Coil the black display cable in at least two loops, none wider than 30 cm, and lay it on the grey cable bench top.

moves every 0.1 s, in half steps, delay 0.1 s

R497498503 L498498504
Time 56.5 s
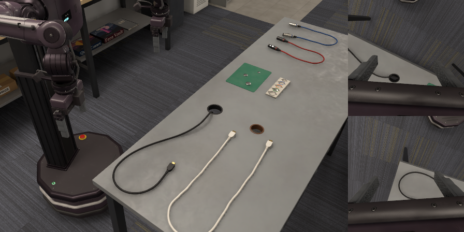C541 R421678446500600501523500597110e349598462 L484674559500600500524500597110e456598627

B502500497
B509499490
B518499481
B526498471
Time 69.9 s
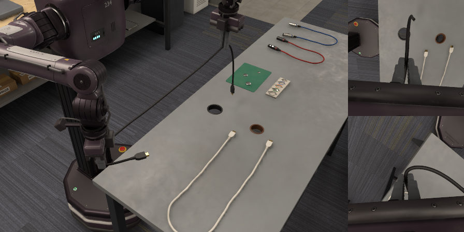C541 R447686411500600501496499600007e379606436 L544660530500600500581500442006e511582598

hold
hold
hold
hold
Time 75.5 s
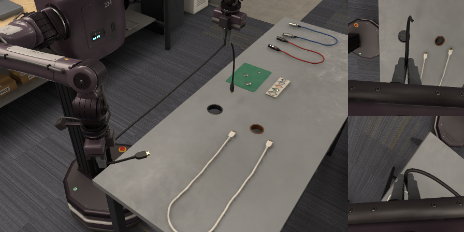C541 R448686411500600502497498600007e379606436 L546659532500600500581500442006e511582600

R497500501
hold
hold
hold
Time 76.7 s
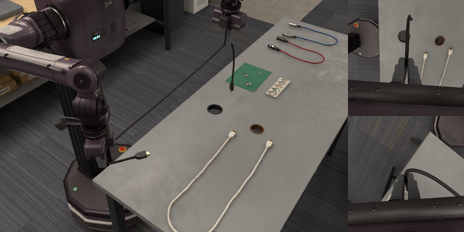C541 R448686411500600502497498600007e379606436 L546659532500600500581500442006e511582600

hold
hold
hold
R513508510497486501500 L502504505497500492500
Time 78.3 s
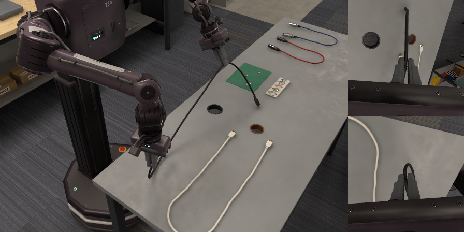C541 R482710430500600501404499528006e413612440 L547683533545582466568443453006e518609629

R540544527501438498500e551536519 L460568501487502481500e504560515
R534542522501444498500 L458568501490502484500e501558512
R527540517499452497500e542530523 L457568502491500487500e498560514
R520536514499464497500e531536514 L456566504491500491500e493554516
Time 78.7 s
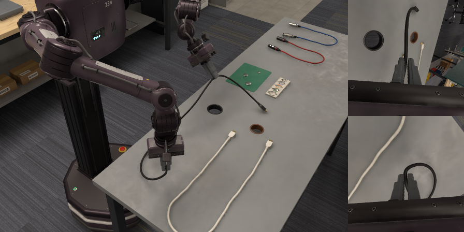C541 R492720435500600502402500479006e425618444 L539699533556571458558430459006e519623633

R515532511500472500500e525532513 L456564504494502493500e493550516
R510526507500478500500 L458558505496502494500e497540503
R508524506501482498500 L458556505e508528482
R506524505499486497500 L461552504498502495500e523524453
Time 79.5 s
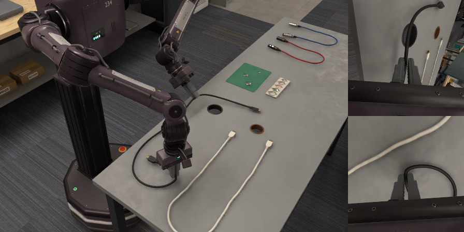C541 R499733439500600501415500448006e432628448 L521725536561565454552424462006e522642625

R497506501501498498500e505512504 L476520504e503532473
L483512503501500498500e500524480
R497500501 Le499510493
hold
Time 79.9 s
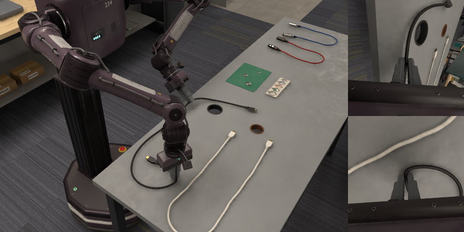C541 R499735439500600501415501447006e432630448 L517730537561564454551423461006e523649618

hold
hold
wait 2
L494500499
L492500499
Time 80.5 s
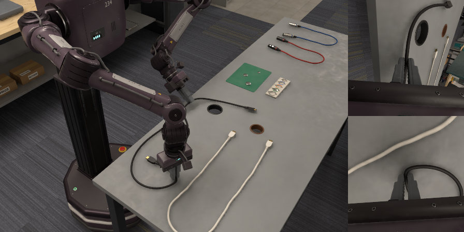C541 R499735439500600501415501447006e432630448 L517730536561564454551423461006e523649617

hold
hold
R497498501500500500522 L496498500498500499522
hold
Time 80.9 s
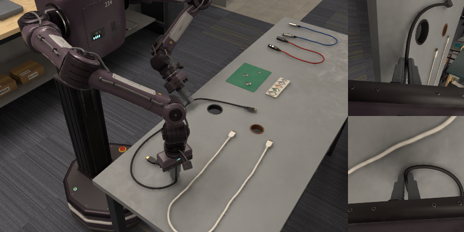C541 R499735439500600501415501447006e432630448 L516731536561564454551423461006e523649617

L495498502500500500500
hold
hold
hold
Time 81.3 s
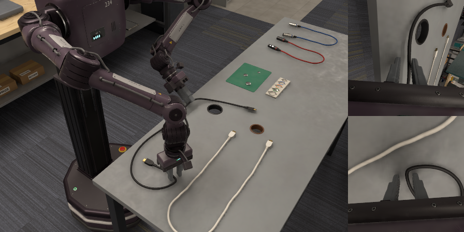C541 R499735439500600501415501447029e433630448 L516731536561564453551423461027e523649616

hold
R496496500 L495502498503500503500
R496494500 L494502499508500510500
R497492501 L491500500509500515500
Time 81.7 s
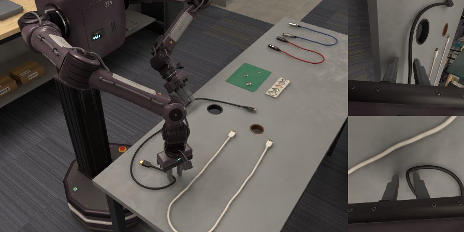C541 R499735439500600501415501447028e432629448 L516731536560565454552424460028e523649618

R497492501 L492500503511502514500
R497490501 L494500504511502514500e473508549
R496492500 L498500505511500514500
R496492500 L498502505511502514500e487522514
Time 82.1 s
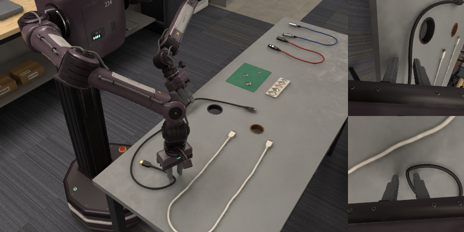C541 R499733439500600501415501447028e432629448 L516731535553574459559433455028e518648631

R496492500500502500500 L499502506512502512500
R497492501 L498502505512500512500e503526484
R497492501 L497500503509500513500
R497492501 L498500504511500514500
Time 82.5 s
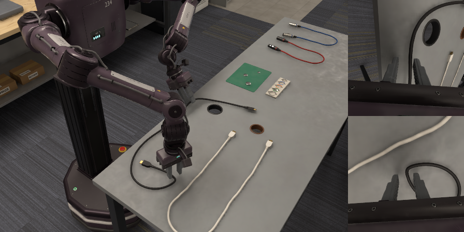C541 R499732439500600501415501448028e432628448 L516731536545582465565443449028e516652631

R495488502500502500503 L500498500513502515503
R492478503500506500500 L503494497525506527500e533496438
R486466507500510500508 L509484500537514539508e542472418
R471462515500522500500 L524468506541528536500e538448431
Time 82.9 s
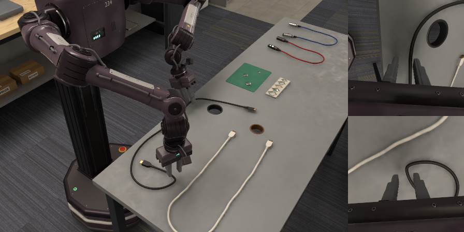C541 R498729440500600501414501449028e431626447 L516731536531592475571460442028e520653623

R455460526500532500504 L535460514537542530512e530432448
R442466535500538500500 L547460517527552523500e521428463
R436474539500542500500 L556464517519560517500e513434475
R433486542501542503500 L569478514509564509500e510438478
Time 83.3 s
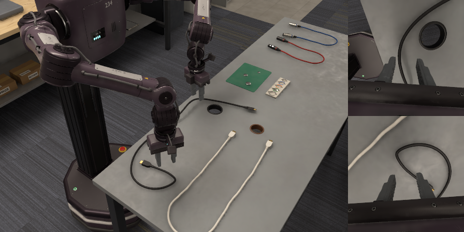C541 R490721445501600501405501470041e420621441 L524724538505600496555494417040e526640613

R427496544501542503500e479504493 L580492508504564502500e506444476
R427500546500542500500e448510479 L586500504501564498500e502450470
R427502544501540498500 L587502502500562500500e503466469
R432506537502532501500 L576500502500554500500
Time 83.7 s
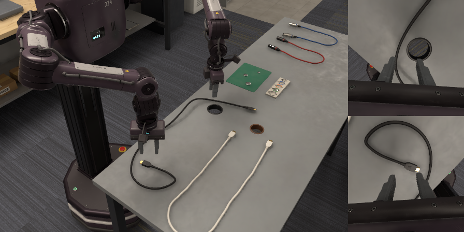C541 R474719455500600500400500502041e408622436 L542721540500600500509500400040e528627608

R447504531502526501500 L562498499499544497500
R461504524502518501500 L546500501499532497500
R473504516500512500500 L530502501500522500500
R485502509 L515502500
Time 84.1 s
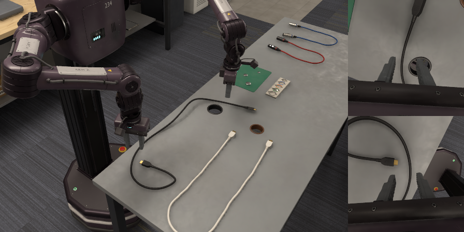C541 R463720461501600501403500523041e399625433 L556722540500600500475500403040e528625604

L504500502501502498500
R497498501 L497498501
hold
R498498499500500500497 L497498501
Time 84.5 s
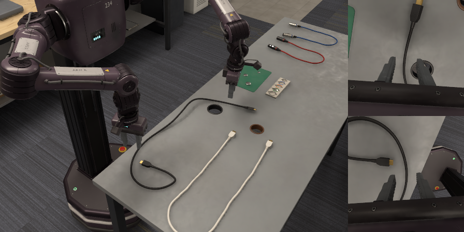C541 R461721462501600501403500525041e398625433 L559722540500600500470500405040e528625602

R499500488500492500500 L500500500500502500500
R499502473499480502494 L502500501500504500497
R498506457499468502500e496492498 L503504499500504500500
R496512446500462500490e492494499 L505510498498506499500
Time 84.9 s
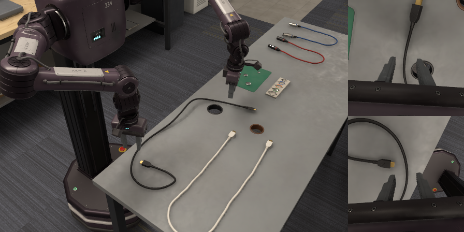C541 R461721459500600501402500518041e397625433 L559722540500600500469500405040e528625602

R494522445500460500500e492500499 L505520498498508499500
R496530450498462499500e500506500 L504528500500508500496
R498540466498470499500 L503536499500506500500
R497550483500480500500 L500546500500506500500
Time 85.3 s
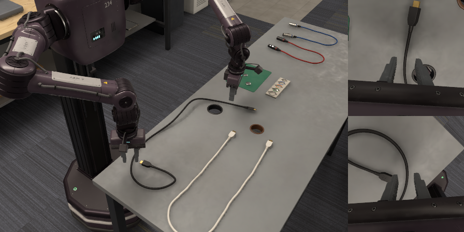C541 R460726448500600501401500489031e395624433 L560727539500600500464500407035e528627600

R496546494500490500500 L499542502500506500500
R500532500498496499469 L499528502500504500464
R499514502 L497514501
R497502501
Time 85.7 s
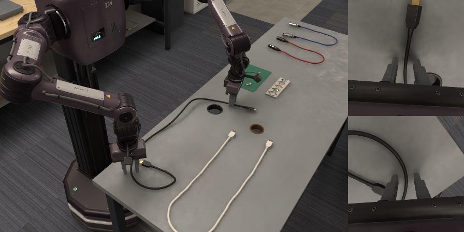C541 R460736445499600500402499479031e398628433 L561736539500600500460500408022e529631597

R497498501
hold
hold
hold
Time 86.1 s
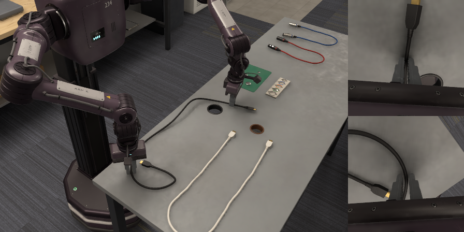C541 R460736445499600500402499479007e398629433 L561736539500600500460500408006e529631597

hold
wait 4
L499498502
L501498503
hold
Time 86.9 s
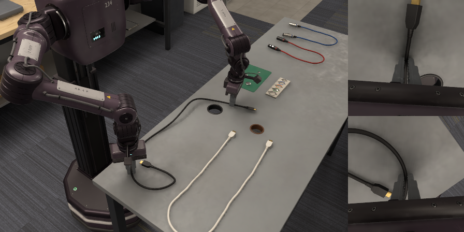C541 R460736445499600500402499479007e398629433 L561736539500600500460500408006e529631597

hold
hold
R499496497500486500500 L498490504
R503492493500472500500 L500482504500498500500
R507488490500458500500 L506474507498496499500
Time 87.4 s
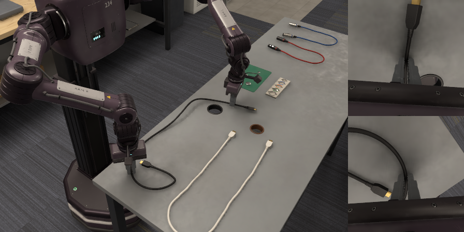C541 R460736445499600500403499474007e398628433 L561735540500600500460500408006e529631597

R510486487500446500500 L508468510500494500500
R513486486501440498500e522480505 L509466513500494500500
R513490486500440500500 L509468513500494500500
R513490486500440500500 L511470514500492500500
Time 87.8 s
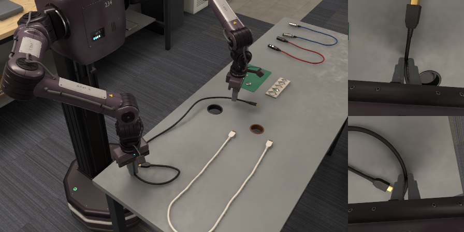C541 R463733442499600501420500440007e400625433 L563729541500600500464500407006e529628600

R515492487500440500500 L513474515500492500500
R518492489500440500500e515502505 L515472516501492498500
R518494489500438500500e522506505 L516472518501492498500
R518494489500438500500 L515474520500492500500
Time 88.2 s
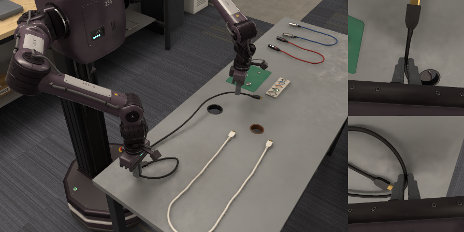C541 R467732439499600501455500411007e404623434 L567723544500600499470500405006e528626602

R521494488498440499500 L517474521500490500500
R518498490498448499500 L516482523500490500500
R516496490500458500500e519508506 L516484518501492498500
R510498492500468500500e515514505 L510488516
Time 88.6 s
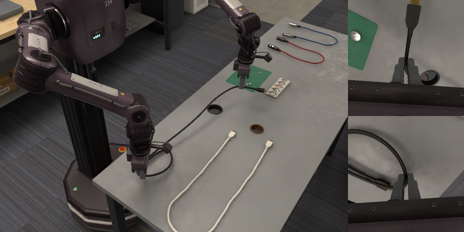C541 R472731436500600500498500400007e408622436 L570718548500600499477499403006e528624605

R503502493499476502500 L508490512503498499500
R498500495497486501500
hold
L499500506501500498500
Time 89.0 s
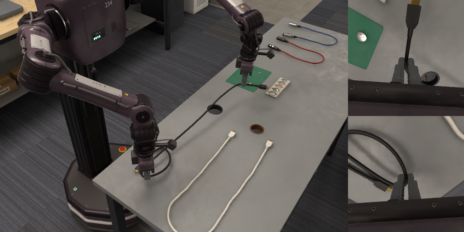C541 R475731436500600501516501401007e410623436 L572716549500600499480499402006e528624605

R491500496499500502500
hold
hold
R492508503499504502500 L493498490503506499500
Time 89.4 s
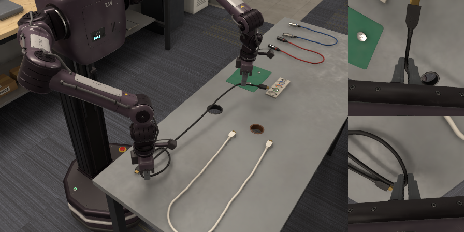C541 R475730436500600501516501401007e410623436 L572717550500600499480499402006e528624606

R492512507497508501500 L486498474503512499500
R491514509497510501500 L482500468503514499500
R492514512500508500500 L480500467501514498500
R494510513500506500500 L483498470500510500500
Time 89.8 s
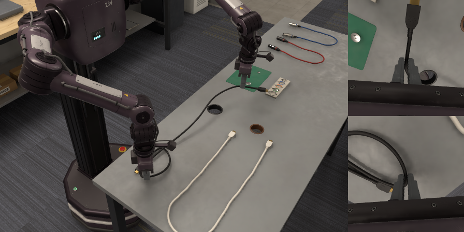C541 R474733437500600500511500401007e410624436 L570717545500600500474500403006e528623602

R496506509500506500519 L487498481500508500500
L493498492
L496498498
R499498502
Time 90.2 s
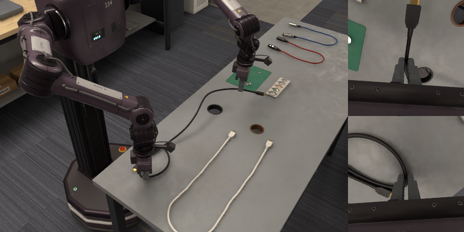C541 R474735439499600500508500400007e410625436 L568717540500600500468500405006e528623599

hold
hold
R497496501500502500500
R498478504500510500500
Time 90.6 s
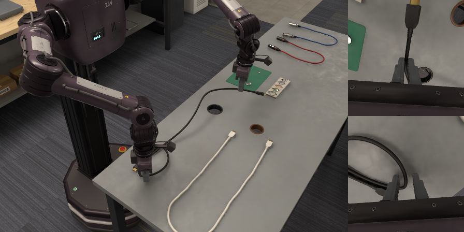C541 R474735439499600500508500400026e411625436 L568717540500600500468500405006e528623599

R498458510500524500500
R501448527500554500500
R504448544500580500503
R507460558500594500500
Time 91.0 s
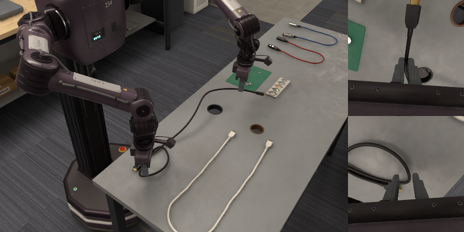C541 R475727441500600500485500401026e408623436 L568717540500600500468500405006e528623599

R511474567499600502505e522510505
R513484568499600502500e533510510
R513490568500600500500e535498514
R510496566500600500500e538486517
